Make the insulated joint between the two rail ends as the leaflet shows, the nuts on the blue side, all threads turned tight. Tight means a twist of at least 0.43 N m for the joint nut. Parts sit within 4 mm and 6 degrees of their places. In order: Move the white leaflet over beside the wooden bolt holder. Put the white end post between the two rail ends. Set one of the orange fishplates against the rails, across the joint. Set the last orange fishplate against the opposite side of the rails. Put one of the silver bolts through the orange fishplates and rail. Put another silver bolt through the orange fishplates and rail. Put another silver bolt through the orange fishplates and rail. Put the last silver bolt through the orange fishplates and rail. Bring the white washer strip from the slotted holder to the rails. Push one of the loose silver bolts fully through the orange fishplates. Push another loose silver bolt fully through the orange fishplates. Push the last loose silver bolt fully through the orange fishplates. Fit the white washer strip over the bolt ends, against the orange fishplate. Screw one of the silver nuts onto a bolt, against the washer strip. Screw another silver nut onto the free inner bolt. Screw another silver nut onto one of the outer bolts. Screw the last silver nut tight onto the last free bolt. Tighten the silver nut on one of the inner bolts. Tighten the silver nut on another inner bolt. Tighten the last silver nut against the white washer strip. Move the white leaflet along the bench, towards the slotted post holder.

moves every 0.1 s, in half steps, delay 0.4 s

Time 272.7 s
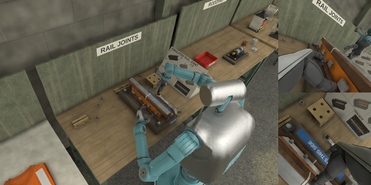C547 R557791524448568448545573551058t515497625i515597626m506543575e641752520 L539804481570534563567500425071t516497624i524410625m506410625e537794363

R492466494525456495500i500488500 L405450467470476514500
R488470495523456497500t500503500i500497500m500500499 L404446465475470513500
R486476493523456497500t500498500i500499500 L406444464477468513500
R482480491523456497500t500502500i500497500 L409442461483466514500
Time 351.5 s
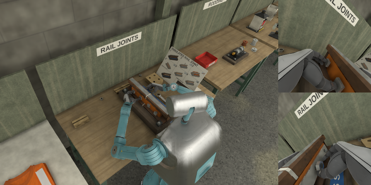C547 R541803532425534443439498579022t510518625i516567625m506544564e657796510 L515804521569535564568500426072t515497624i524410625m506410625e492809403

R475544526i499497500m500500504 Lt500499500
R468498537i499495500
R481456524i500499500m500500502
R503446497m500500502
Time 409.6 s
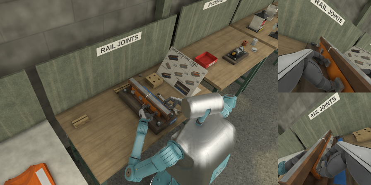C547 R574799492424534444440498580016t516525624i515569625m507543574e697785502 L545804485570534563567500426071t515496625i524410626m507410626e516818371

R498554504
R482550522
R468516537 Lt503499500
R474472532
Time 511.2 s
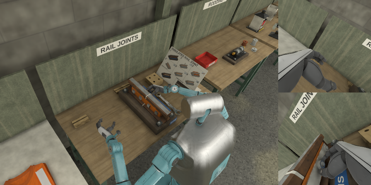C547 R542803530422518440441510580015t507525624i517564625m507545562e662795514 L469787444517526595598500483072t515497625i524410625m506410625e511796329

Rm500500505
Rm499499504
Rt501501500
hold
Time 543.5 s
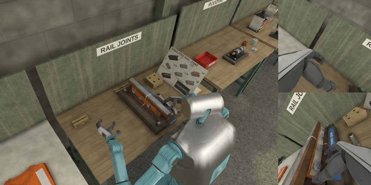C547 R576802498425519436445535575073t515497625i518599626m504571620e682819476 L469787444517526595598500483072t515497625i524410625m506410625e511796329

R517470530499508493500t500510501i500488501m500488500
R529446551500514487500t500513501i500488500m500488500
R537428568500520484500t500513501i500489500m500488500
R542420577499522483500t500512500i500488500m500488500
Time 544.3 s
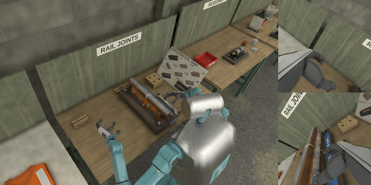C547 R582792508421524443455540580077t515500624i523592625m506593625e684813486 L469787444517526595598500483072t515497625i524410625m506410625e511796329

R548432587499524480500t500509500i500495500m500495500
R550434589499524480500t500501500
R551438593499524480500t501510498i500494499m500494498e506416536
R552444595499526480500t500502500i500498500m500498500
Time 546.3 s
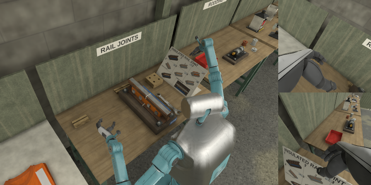C547 R635756607445582515569534563030t515524624i523569625m506569625e662748524 L469787444517526595598500483072t515497625i524410625m506410625e511796329

hold
hold
R498500501
hold
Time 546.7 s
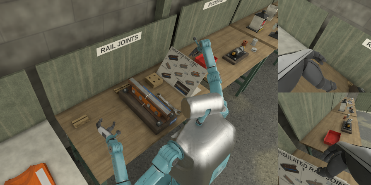C547 R635759609448584518573532561030t515524624i523569625m506569625e660749525 L469787444517526595598500483072t515497625i524410625m506410625e511796329

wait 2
R492516494
R484532487
R484536487
R487532487
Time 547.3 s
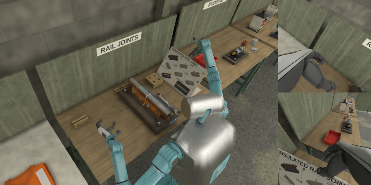C547 R634759609448584518573532561030t515524624i523569625m506569625e660749525 L469787444517526595598500483072t515497625i524410625m506410625e511796329

R487530487
R488526489
R492516494
hold
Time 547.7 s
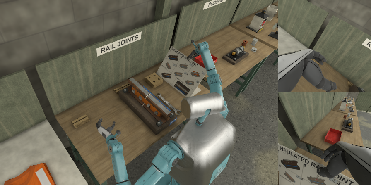C547 R632765607449584518573531561030t515524624i523569625m506569625e662754525 L469787444517526595598500483072t515497625i524410625m506410625e511796329

R500500500
hold
hold
hold
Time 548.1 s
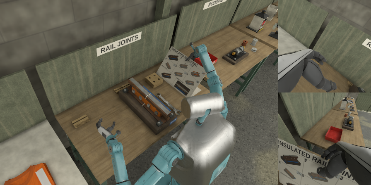C547 R630770605448584518573532561030t515524624i523569625m506569625e665759524 L469787444517526595598500483072t515497625i524410625m506410625e511795329

hold
R502500499
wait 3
Rt500505500i500496500m500496500
hold
Rm500496500
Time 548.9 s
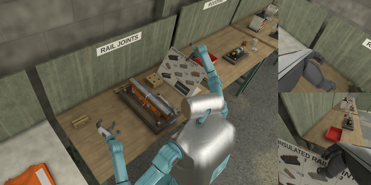C547 R630770605448584518573532561030t515524624i523569625m506569625e665759524 L469787444517526595598500483072t515497625i524410625m506410625e511796329

Rt500504500i500496500m500495500
Rt500503500i500496500
Rt500503500m500495500
Rt500503500i500496500m500495500
Rt500504500i500496500m500495500
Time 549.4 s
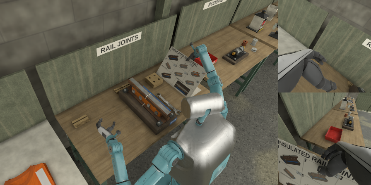C547 R630770605448584518573532561021t515529624i523565625m506565625e665759524 L469787444517526595598500483072t515497625i524410625m506410625e511796329

Ri500496500m500495500
Rt500504500i500496500m500495500
Rt500504500i500496500m500495500
Rt500504500i500496500m500495500
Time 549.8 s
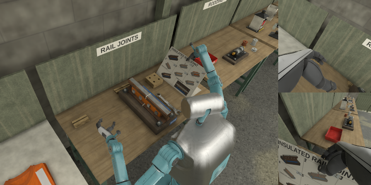C547 R630770605448584518573532561012t515532624i524560625m506559625e665759524 L469787444517526595598500483072t515497625i524410625m506410625e511796329

Rt500504500i500495500
Rt500499500i500495500
Rt501512496i499495498m499494497
Rt503525489i497490495m499489493
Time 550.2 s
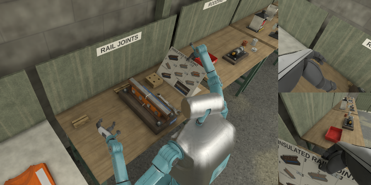C547 R630770605448584518573532561003t515536624i524556625m506553625e665759524 L469787444517526595598500483072t515497625i524410625m506410625e511796329

Rt504535482i496486492m498484490
hold
Ri497485492m497484490
hold
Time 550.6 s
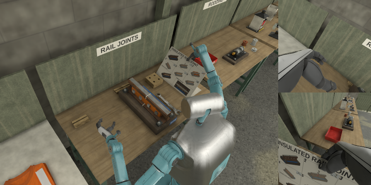C547 R630770605448584518573532561000t515538624i524552625m506551625e665759524 L469787444517526595598500483072t515497625i524410625m506410625e511796329

hold
R488492492503500495500
R478484482510500490500
R471480477511500488500
R473482476511500488500e503498500
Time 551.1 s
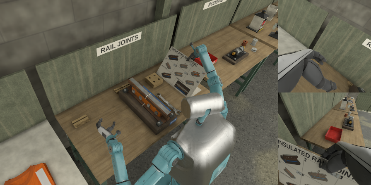C547 R630770605448584518573532561000t517539624i527552624m507550625e665759524 L469787444517526595598500483072t515497625i524410625m506410625e511796329

R473484476510498490500
R473484476510498490500
R473482476510500490500
R475478479510500490500
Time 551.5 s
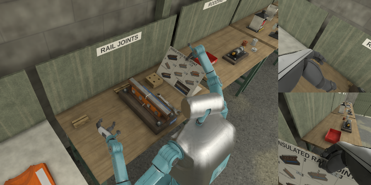C547 R626767602454586522574525562000t517539624i528552624m507550625e664759524 L469787444517526595598500483072t515497625i524410625m506410625e511796329

R484470487
R494464492503500497500
R497462497
R499464498
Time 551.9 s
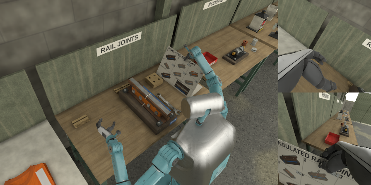C547 R621764597461588528576514564000t517539624i528552624m507550625e663759524 L469787444517526595598500483072t515497625i524410625m506410625e511796329

R500476500
hold
Rt504533483i492485493
hold
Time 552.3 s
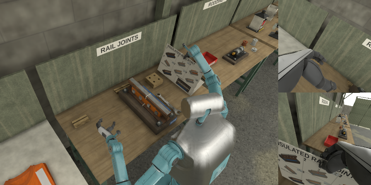C547 R618757596464588530576510564000t516539624i527551624m507551625e660756525 L469787444517526595598500483072t515497625i524410625m506410625e511796329

hold
Re512488498
Re523472497
R502496499e525468495
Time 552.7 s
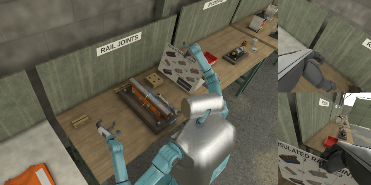C547 R618755596463588530576510564000t516539624i527551624m507551625e659755525 L469787444517526595598500483072t515497625i524410625m506410625e511796329

Re522468495
R500498500500498500500e525466493
Re522464492
R502498499500500500500e515470493
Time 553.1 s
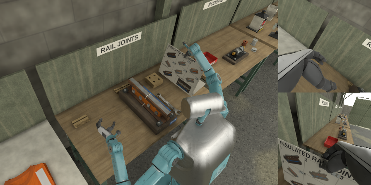C547 R618755596464588530576510564000t516540624i524552625m506551625e661752525 L469787444517526595598500483072t515497625i524410625m506410625e511796329

Re512468493
Re514466491 Le502496499
Re512466490 Le499500498
Re510468490
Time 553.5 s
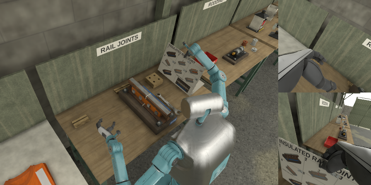C547 R618755596464588530576509564000t516540624i524552625m506551625e666745523 L469787444517526595598500483072t515497625i524410625m506410625e511796329

Re505466491
Re504464489
Re504468489
Re504464486
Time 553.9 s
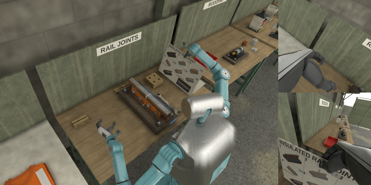C547 R618755596464588530576509564000t516540624i524552625m506551625e669738521 L469787444517526595598500483072t515497625i524410625m506410625e512795329

hold
hold
hold
hold
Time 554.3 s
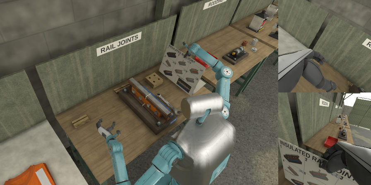C547 R618755596464588530576509564000t516540624i524552625m506551625e670732519 L469787444517526595598500483072t515497625i524410625m506410625e511795329

hold
R500478497
R501458494
R498442488500496500500
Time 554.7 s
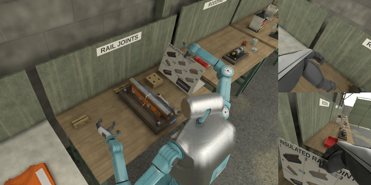C547 R618755596464588530576509564000t516540624i524552625m506551625e670729518 L469787444517526595598500483072t515497625i524410625m506410625e511795329

R497436484500494500500
R493426475500490500500e493464485
R488418463498484501500t503532483
R485412447500478500500
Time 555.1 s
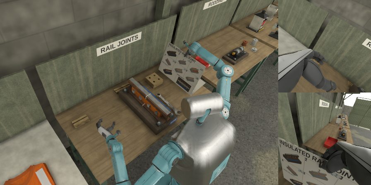C547 R618751595464588530576509564000t516540624i524552625m506551625e670727518 L469787444517526595598500483072t515497625i524410625m506410625e511795329

R482414434500474500500
R478422422500470500500
R473432413498466501500
R472446409498466501500e519478479
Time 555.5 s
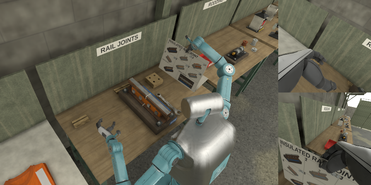C547 R617736590461588527571510570000t516540624i524552625m506551625e668721515 L469787444517526595598500483072t515497625i524410625m506410625e511795329

R472460409500466500500
R477476421500470500500
R483488441498478501500
R492496468498488501500
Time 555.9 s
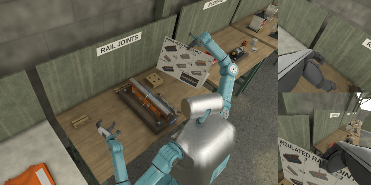C547 R612719574456588518554510583000t516540624i524552625m506551625e671716511 L469787444517526595598500483072t515497625i524410625m506410625e511795329

R497498490
hold
hold
B500501500
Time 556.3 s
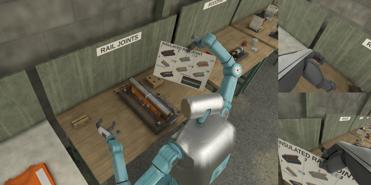C547 R606714557453588509535510593000t516540624i523552625m506551625e674714509 L469787444517526595598500483072t515497625i524410625m506410625e511795329

B500508504
B499521512
B498536520
B498548525
